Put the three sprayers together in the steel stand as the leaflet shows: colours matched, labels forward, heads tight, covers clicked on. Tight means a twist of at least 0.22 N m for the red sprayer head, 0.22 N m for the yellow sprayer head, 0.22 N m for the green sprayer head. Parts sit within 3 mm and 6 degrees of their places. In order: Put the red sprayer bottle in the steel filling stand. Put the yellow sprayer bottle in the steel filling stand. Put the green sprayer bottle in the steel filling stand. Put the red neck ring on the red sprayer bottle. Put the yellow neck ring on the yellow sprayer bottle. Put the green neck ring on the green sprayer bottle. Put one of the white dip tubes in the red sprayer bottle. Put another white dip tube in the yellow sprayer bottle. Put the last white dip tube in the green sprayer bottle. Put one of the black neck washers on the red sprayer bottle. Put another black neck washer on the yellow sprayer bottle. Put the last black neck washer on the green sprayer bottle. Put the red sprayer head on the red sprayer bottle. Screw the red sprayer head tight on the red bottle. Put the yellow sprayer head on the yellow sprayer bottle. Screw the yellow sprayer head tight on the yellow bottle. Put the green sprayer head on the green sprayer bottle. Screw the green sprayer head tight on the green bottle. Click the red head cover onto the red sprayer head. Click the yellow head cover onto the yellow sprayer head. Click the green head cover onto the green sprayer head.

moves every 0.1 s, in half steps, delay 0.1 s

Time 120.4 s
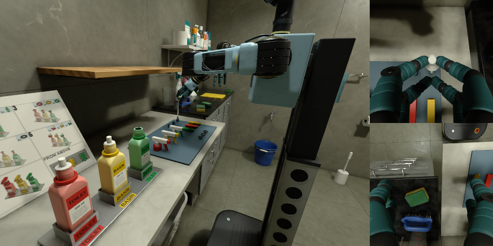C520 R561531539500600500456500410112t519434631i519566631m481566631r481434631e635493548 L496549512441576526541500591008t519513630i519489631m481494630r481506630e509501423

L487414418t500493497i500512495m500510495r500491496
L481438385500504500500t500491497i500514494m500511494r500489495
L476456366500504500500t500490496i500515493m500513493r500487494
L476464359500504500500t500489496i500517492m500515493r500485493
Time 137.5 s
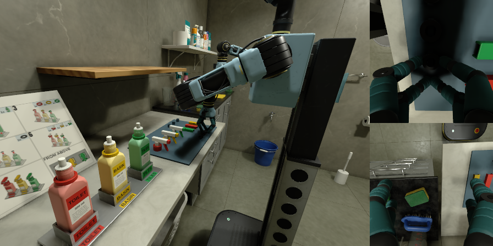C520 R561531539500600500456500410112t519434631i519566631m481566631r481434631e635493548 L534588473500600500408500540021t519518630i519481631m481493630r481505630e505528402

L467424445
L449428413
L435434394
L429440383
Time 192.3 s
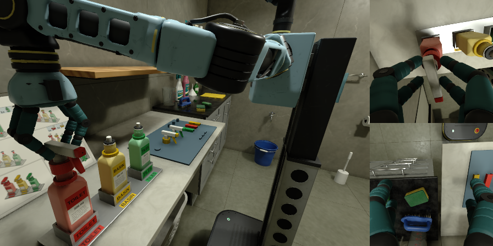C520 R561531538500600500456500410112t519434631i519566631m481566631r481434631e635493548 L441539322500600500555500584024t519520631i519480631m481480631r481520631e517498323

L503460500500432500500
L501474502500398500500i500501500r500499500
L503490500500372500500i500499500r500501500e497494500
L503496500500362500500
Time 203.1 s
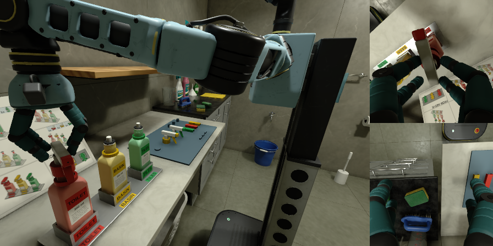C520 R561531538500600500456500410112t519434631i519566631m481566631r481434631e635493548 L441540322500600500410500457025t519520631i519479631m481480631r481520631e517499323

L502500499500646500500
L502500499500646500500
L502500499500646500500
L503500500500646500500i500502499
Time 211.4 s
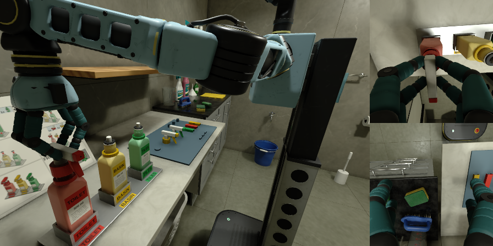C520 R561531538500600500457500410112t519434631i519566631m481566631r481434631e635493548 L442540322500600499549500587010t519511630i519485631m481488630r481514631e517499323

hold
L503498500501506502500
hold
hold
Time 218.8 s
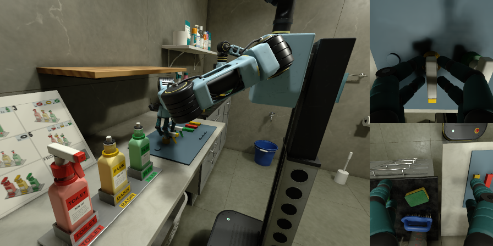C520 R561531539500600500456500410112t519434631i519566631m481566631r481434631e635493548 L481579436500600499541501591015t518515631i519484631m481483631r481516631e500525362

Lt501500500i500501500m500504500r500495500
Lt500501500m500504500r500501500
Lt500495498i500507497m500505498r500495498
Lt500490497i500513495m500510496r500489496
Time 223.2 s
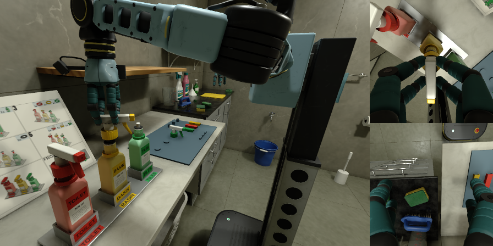C520 R560531538500600500456500410112t519434631i519566631m481566631r481434631e635493548 L454534349499600498477502597011t519512631i519486631m481486631r481513631e523494319

L502522499
L504520499
L503514500
hold
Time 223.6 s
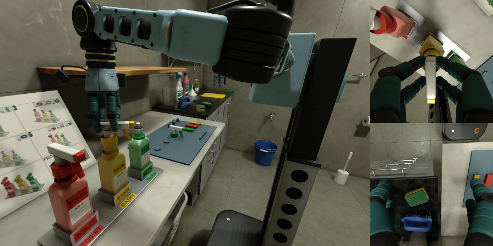C520 R561531538500600500456500410112t519434631i519566631m481566631r481434631e635493548 L454538349499600498478502597011t519512631i519486631m481486631r481513631e523495319

L503504500m501515493
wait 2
L502502499500512500500
L502502499500526500500
L502500499500550500500
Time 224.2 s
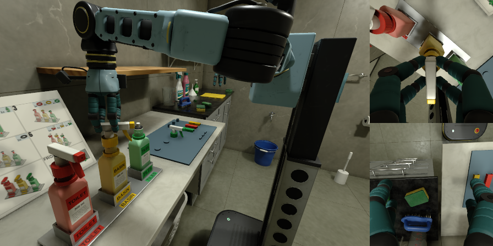C520 R561531539500600500456500410112t519434631i519566631m481566631r481434631e635493548 L454539349499600498479502598011t519512631i519486631m481486630r481513630e523494319

L503500500500570500500
L503500500500584500500
L503500500500586500500
L502500499500564500500
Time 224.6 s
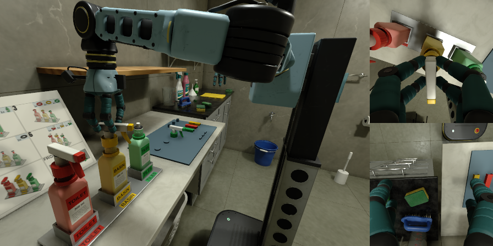C520 R561531538500600500456500410112t519434631i519566631m481566631r481434631e635493548 L454539349498600498511502599011t519512631i519486631m481486630r481513630e524494318

L502500499500538500500
hold
hold
hold
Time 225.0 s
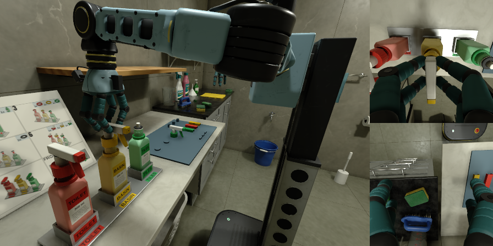C520 R561531538500600500456500410112t519434631i519566631m481566631r481434631e635493548 L454539349498600499539502592011t519512631i519486631m481486630r481513630e524494318

hold
Lt500495498i500509496m500508497r500493497
Lt500499500i500499500m500501500r500501500
Lt500502500i500498500m500498500r500502500
Lt500504500i500496500m500496500r500504500
Lt500507500i500495500m500494500r500505500
Lm500494500r500505500
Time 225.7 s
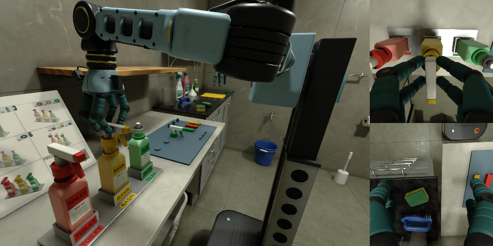C520 R561531538500600500456500410112t519434631i519566631m481566631r481434631e635493548 L454539349498600499539502592017t519515631i519482631m481483631r481516631e524494318

L503500500i500498500m500498500r500503500
Lt500501500
L503486500502492499500
L502462499502478496500
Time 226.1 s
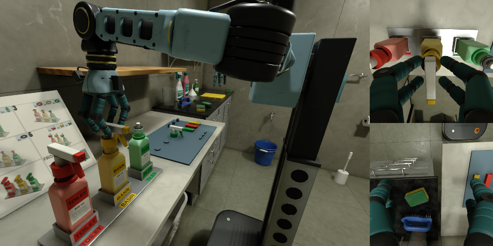C520 R561531538500600500456500410112t519434631i519566631m481566631r481434631e635493548 L454539349498600499539502592025t519520631i519479632m481480631r481520631e524494318

L502452499502452496500
L500462500503418498500
L502480499502390499500
L502494499500374500500
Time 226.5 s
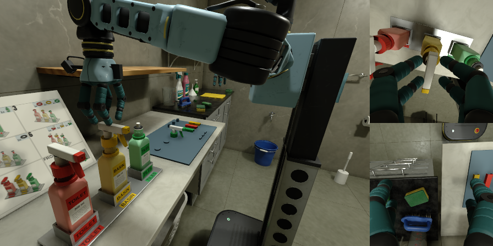C520 R561531538500600500456500410112t519434631i519566631m481566631r481434631e635493548 L453533349500600500510500599025t519520631i519479632m481480631r481520631e522495319

L502498499500368500500
L502500499500366500500
L503498500500366500500
L503498500500366500500
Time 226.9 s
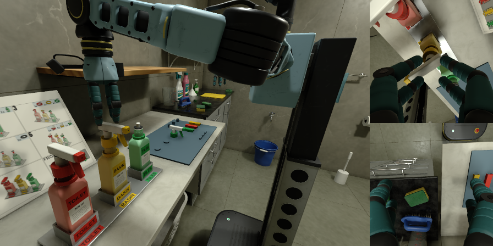C520 R561531538500600500456500410112t519434631i519566631m481566631r481434631e635493548 L453532349500600500441500581025t519520631i519479632m481480631r481520631e522495320

L503498500500366500500
L503500500500364500500
L503500500500364500500
L503500500500366500500
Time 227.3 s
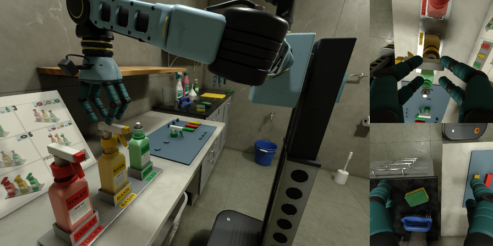C520 R561531538500600500456500410112t519434631i519566631m481566631r481434631e635493548 L453532349500600500402500518025t519520631i519479632m481480631r481520631e522495320

L502498499500366500500
L502498499500366500500
L502498499500366500500
L503498500500366500500
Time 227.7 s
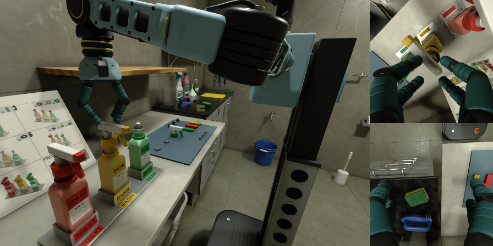C520 R561531538500600500456500410112t519434631i519566631m481566631r481434631e635493548 L453532349500600500416500446025t519520631i519479632m481480631r481520631e522495320

L503512500500390500500
L503532500500436500500
L503540498500500500500
L503532498500566500500
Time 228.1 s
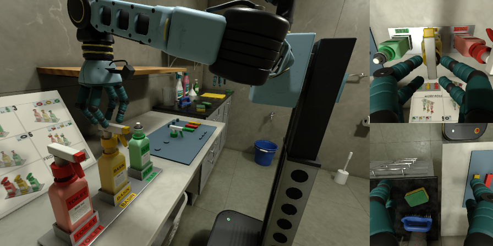C520 R561531538500600500456500410112t519434631i519566631m481566631r481434631e635493548 L453535349500600500457500410025t519520631i519479632m481480631r481520631e522495319

L503514500500612500500
L503504500500636500500
L503500500500644500500
L503500500500644500500
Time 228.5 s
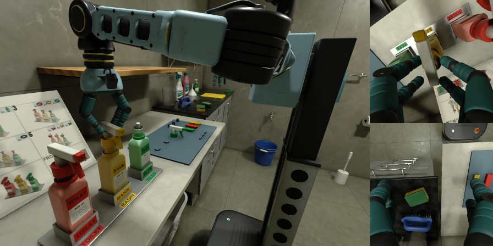C520 R561531538500600500456500410112t519434631i519566631m481566631r481434631e635493548 L453538349500600500414500449025t519520631i519479632m481480631r481521631e523495319

L503500500500646500500i500501499
L503500500500646500500
L503500500500646500500i500502499r500499501
L502500499500646500500
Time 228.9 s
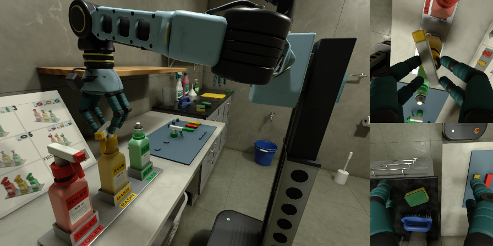C520 R561531538500600500456500410112t519434631i519566631m481566631r481434631e635493548 L453538349500600500404500527025t519520631i519479631m481480631r481521631e523495319

L502500499500646500500r500498501
L502500499501646502500r500498500
L503500500501646502500
L503500500501646502500r500498499
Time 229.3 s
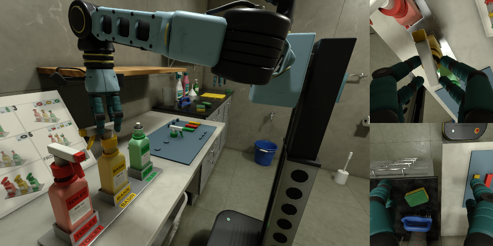C520 R561531538500600500456500410112t519434631i519566631m481566631r481434631e635493548 L453538349500600500454500589025t519520631i519479631m481480631r481521632e523495319

L503500500500646500500i500503500
L502500499500646500500
L502498499500622500500
L503498500500580500500
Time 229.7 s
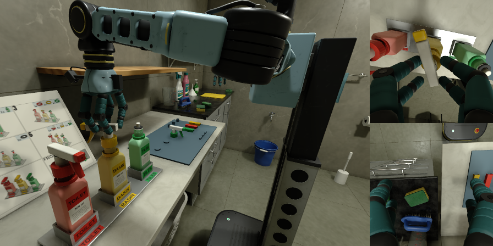C520 R561531538500600500456500410112t519434631i519566631m481566631r481434631e635493548 L453539349500600500533500594025t519520631i519480631m481480631r481520631e523495319

hold
Lr500498499
hold
hold
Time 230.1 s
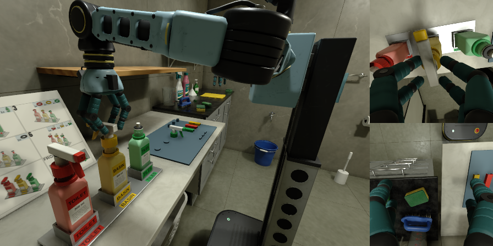C520 R561531538500600500456500410112t519434631i519566631m481566631r481434631e635493548 L453538349500600500556500583024t519520631i519480631m481480631r481520631e523495319

L502478499500486500500
L502458499500468500500i500502499
L502458499500430500500
L503474500500396500500i500500499r500500499
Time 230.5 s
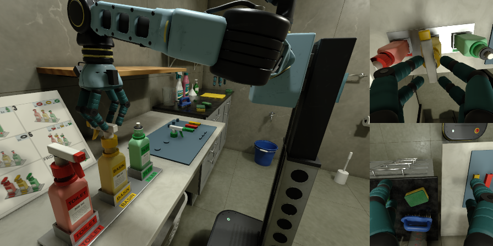C520 R561531538500600500456500410112t519434631i519566631m481566631r481434631e635493548 L453535349500600500547500588023t519520631i519481631m481480631r481519631e523495319

L503490500500372500500i500499500r500501500
L503496500500362500500
L503498498500358500500i500499501r500501501
L503498498500358500500
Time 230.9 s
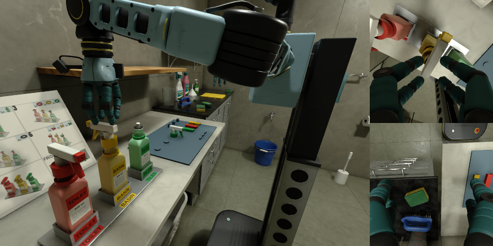C520 R561531538500600500456500410112t519434631i519566631m481566631r481434631e635493548 L453533349500600500480500598023t519520631i519481631m481480631r481519630e522495320

L503498500500358500500
L503500500500358500500
L503500500500356500500
L503500500500356500500
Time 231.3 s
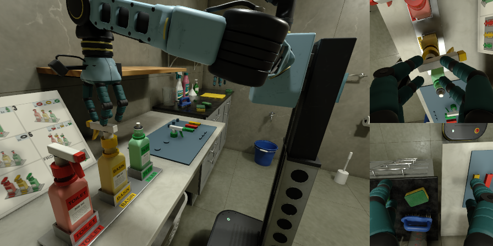C520 R561531538500600500456500410112t519434631i519566631m481566631r481434631e635493548 L453533349500600500416500554024t519520631i519480631m481480631r481520631e522495319

L503498500500356500500
L503498500500358500500
L502498499500358500500
L502500499500358500500
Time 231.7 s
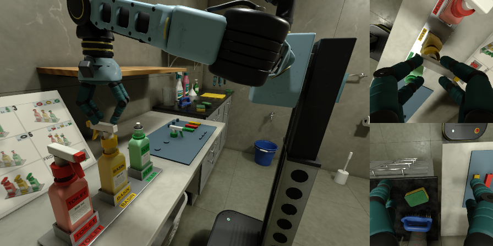C520 R561531538500600500456500410112t519434631i519566631m481566631r481434631e635493548 L454533349500600500403500476024t519520631i519480631m481480631r481520631e522495319

L502500499500358500500
L503502500500366500500
L503520500502406499500
L503538500502462499500
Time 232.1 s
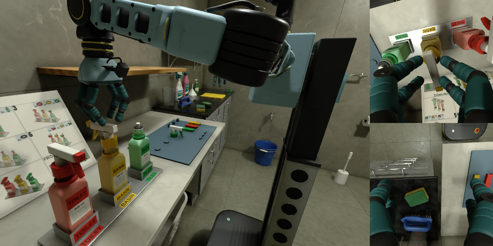C520 R561531538500600500456500410112t519434631i519566631m481566631r481434631e635493548 L453533349499600500447499415024t519520631i519480631m481480631r481520631e522495319

L504538499500534500500
L503524500500590500500
L503508500500626500500
L503502500500640500500
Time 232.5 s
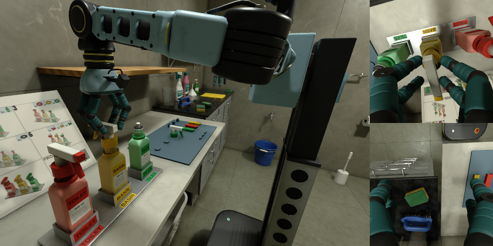C520 R561531538500600500456500410112t519434631i519566631m481566631r481434631e635493548 L453538349500600500433500426024t519520631i519480631m481480631r481521631e523495319

L502500499500644500500
L502500499500646500500
L502500499500646500500
L503500500501646502500i500501499
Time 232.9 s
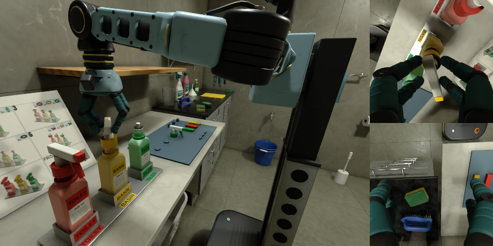C520 R561531538500600500456500410112t519434631i519566631m481566631r481434631e635493548 L453539349501600500400501497025t519520631i519479632m481480631r481521631e523495319

L503500500501646502500
L503500500501646502500
L502500499498646501500r500498499
L502500499498646501500
